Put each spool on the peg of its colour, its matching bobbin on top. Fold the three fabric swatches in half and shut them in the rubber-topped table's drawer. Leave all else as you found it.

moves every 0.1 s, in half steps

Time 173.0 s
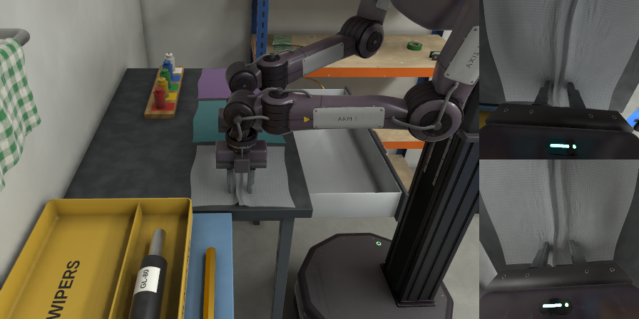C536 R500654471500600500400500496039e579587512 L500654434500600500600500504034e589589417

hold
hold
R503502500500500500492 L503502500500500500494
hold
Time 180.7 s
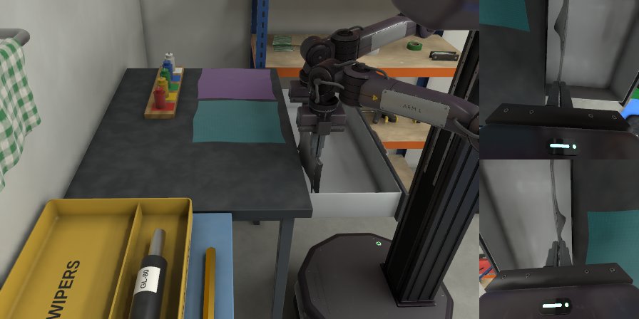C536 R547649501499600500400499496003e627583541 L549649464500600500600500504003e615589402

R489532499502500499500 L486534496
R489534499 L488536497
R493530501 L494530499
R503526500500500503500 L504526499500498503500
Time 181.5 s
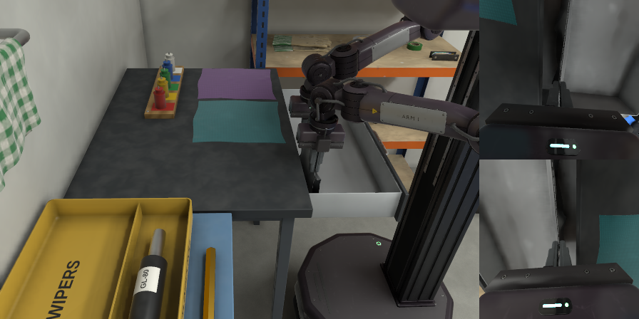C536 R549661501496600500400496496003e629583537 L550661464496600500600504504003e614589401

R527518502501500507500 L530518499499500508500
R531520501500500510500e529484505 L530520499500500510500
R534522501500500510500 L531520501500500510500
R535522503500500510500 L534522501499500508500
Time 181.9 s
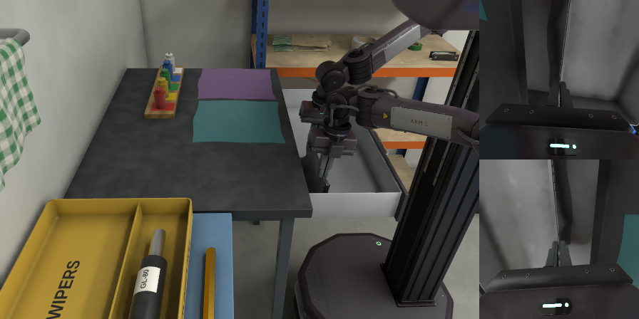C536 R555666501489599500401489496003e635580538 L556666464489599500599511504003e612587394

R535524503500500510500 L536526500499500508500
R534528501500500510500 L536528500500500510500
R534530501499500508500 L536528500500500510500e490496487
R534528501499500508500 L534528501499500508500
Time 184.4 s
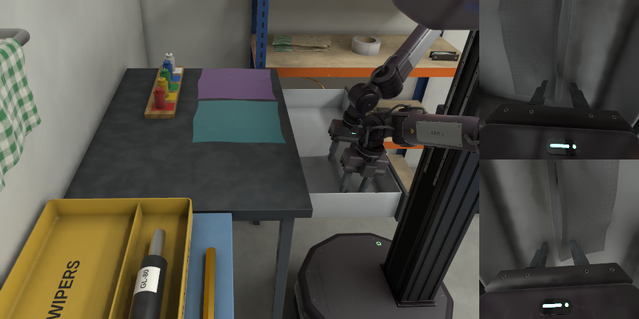C536 R577681503485599500401485496044e645572541 L578680465485599499599515504044e612586390

R504468499500500490506e508492501 L504468499501500492506
R500454500501500489500e507494502 L499454498500500490500
R492440499501500489506 L493440498500500487506
R482426499500500487500 L482426499502500486500
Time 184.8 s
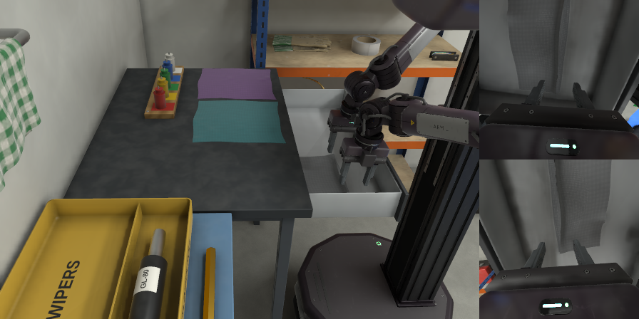C536 R576671502493600500400493496056e646571542 L578670465493600500600507504056e615585388

R472418499500500487500 L472420499500500487500
R466432499501500492500 L466432499499500493500
R463452498 L466450499
R466460499 L466460499
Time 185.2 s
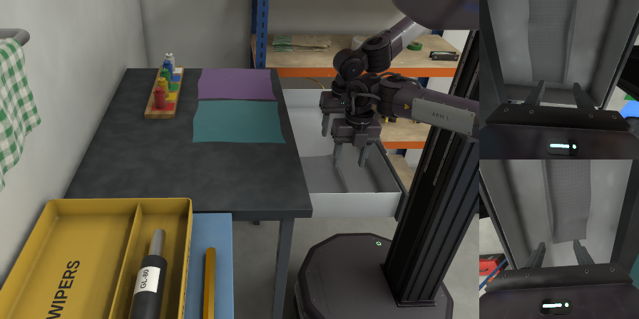C536 R569656502499600500400499496056e640574547 L571656465499600500600501504056e618585390

R470462498 L469464499
R480478498 L482478499
R494494499
hold
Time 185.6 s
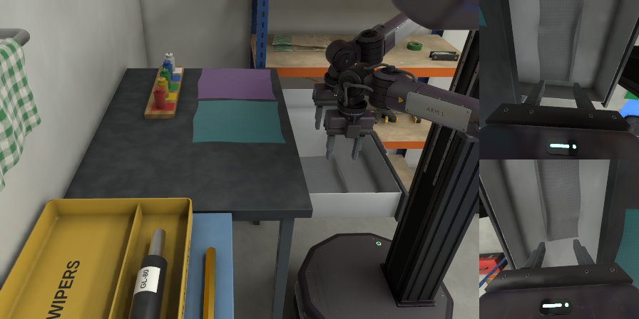C536 R565651502500600500400500496056e636576550 L566651464499600500600501504056e618586391

hold
hold
hold
R500500500 L500500500
L499500498
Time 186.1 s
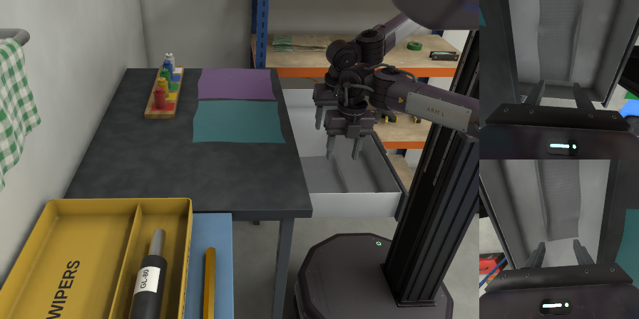C536 R565651502499600500400499496056e636576550 L566651464499600500600501504056e618586391

R499500498
hold
hold
R503500500
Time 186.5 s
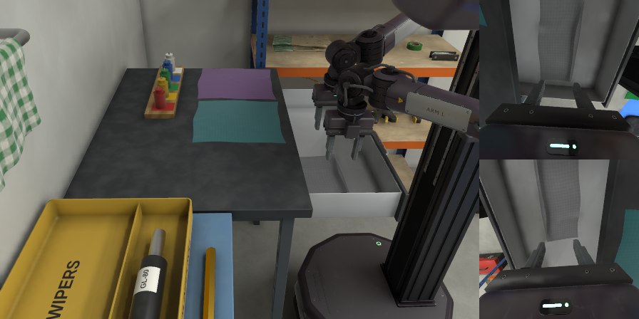C536 R564651502499600500400499496056e636576549 L566651464499600500600501504056e618586391

R490494500500500500488 L489494499500500500488
R463482498 L463482498
R445474498499500498500 L446474499
R440472499 L440474499500500497500
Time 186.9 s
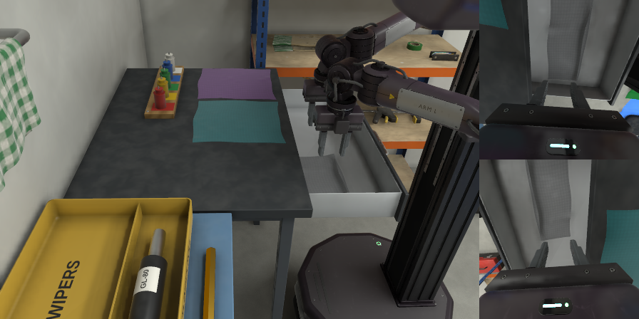C536 R556647502500600500400500496044e632579547 L557647464500600500600500504044e617587395

R435478498 L432478498
R422486498 L422486498
R412492498 L412492498
R408494496 L409494498
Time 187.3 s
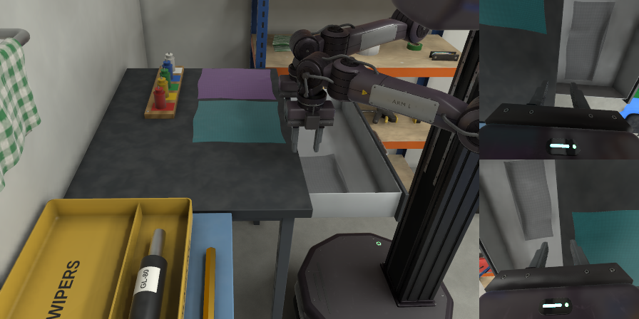C536 R538644501500600500400500496044e620586539 L539645464501600500600499504044e611590407

R409494495500500500497 L409492498501500502497
R411492496 L411492496
R412492498 L411492496
R411492496 L411492496
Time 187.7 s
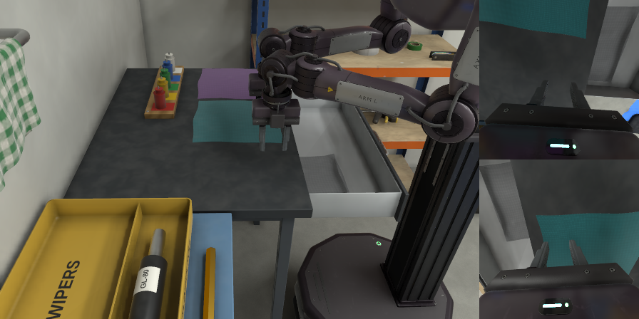C536 R517643501501600500400501496041e604590531 L519643463501600500600499503042e599590417

R411492496 L411494496
R409492498 L411494496
R430494499 L432494498
R470496498 L470494501
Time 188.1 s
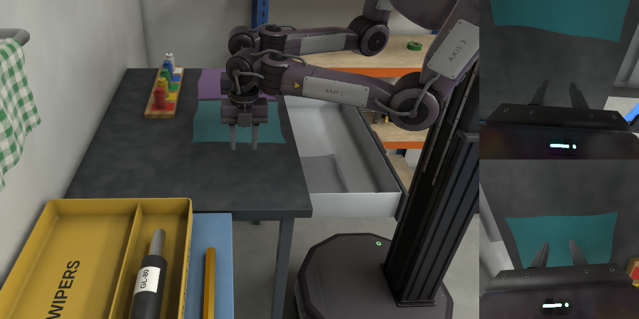C536 R500642500501600500400501496041e587590524 L501643462501600500600499504041e584587423

L497496500
hold
hold
hold
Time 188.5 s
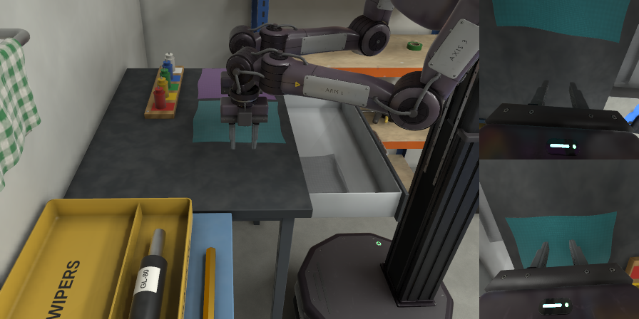C536 R501642500500600500400500496041e587590524 L502642463500600500600500504041e584587423

hold
R499500498 L499500498
hold
R502498499
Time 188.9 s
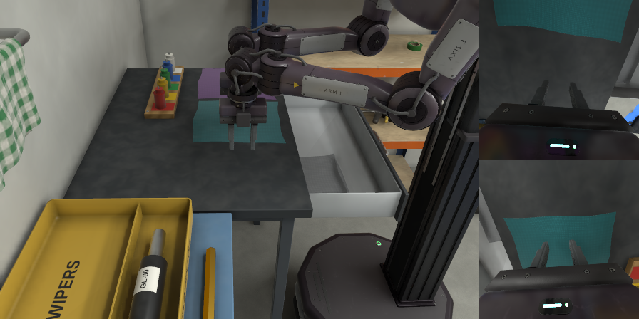C536 R500642500500600500400500496041e587590524 L501642462500600500600500504041e583587423

hold
hold
B500499500
B500492500
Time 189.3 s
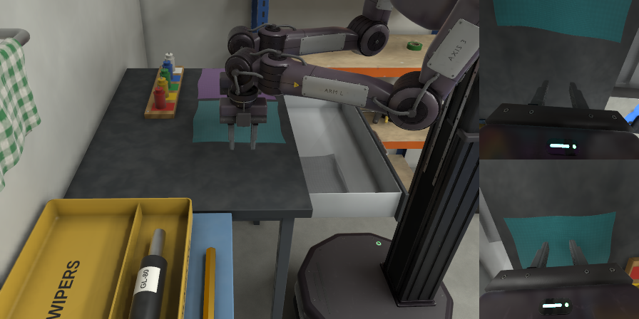C536 R500642500500600500400500496041e587590524 L501642463500600501600500504041e583587423

B500480500
B501466500
B501456499
B501450499
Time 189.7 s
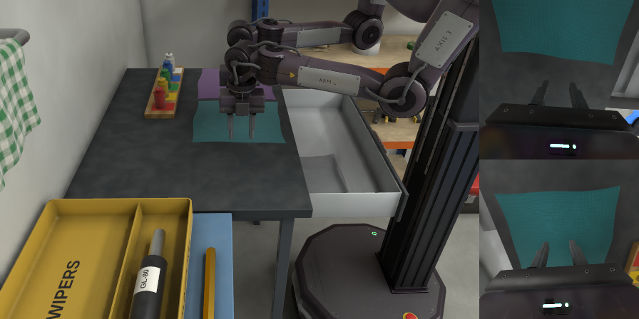C536 R499642516500600500400500496041e586590537 L500642479500600501600500503041e582587437

B501449499
B501453500
B501461500
B501473500
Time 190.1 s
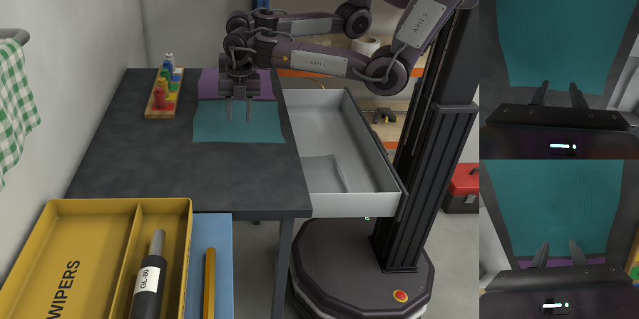C536 R498642537500600499400500496041e585590558 L499642499500600500600500503041e581587457

B501488500
L502500493500500500500
hold
L502498496
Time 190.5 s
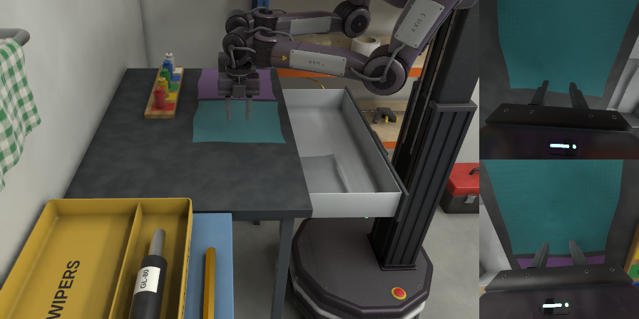C536 R498642536500600500400500496041e584590561 L499643499500600500600500503041e581587460

hold
hold
hold
hold
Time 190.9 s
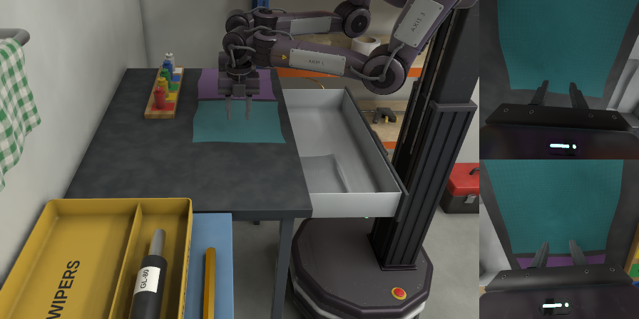C536 R498642537500600500400500496041e584590561 L499642500500600500600500503041e581587460

hold
R503526498 L499526498
R506550501501500502500 L498552501
R504548502 L498548501
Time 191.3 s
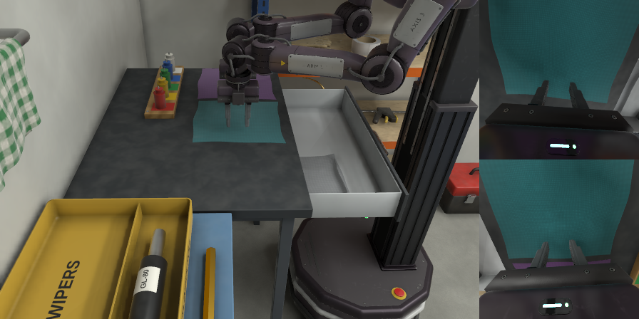C536 R498649537500600500400500496041e585590560 L498650500501600500600499503041e580587461

R501532502 L500530500
R503518500 L503518500
R503510500 L504510499
R502504499 L503504500
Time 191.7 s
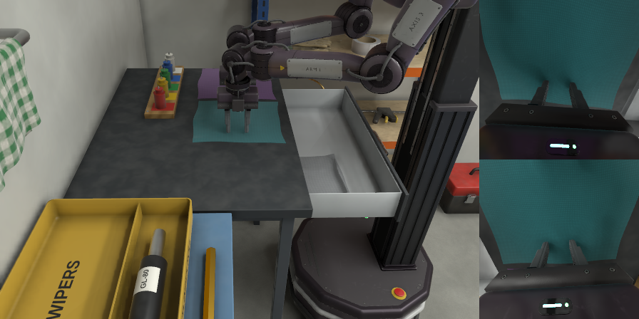C536 R498654538500600500400500496041e585590559 L498653500500600500600500503041e579587461

hold
hold
L502498499
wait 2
R504496499 L504498499
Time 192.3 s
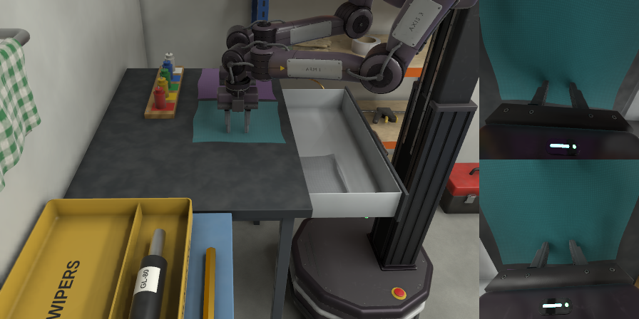C536 R498653537500600500400500496041e585590559 L498654500500600500600500503041e579587461

L504496499
L504496499
hold
R503498500
hold
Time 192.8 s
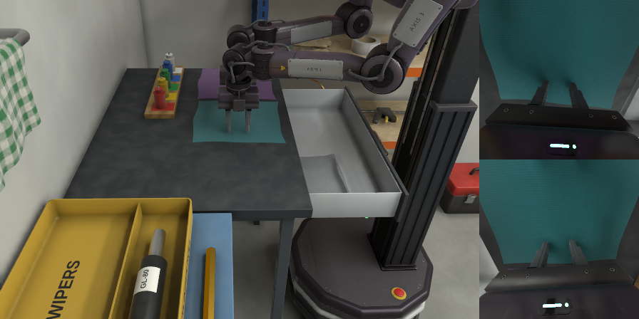C536 R498653537500600500400500496041e586590559 L499653500500600500600500503041e580587461

R503500500 L500500500501498502500
R501504502 L498504501
R501506502 L498506501
R500506500 L500504500
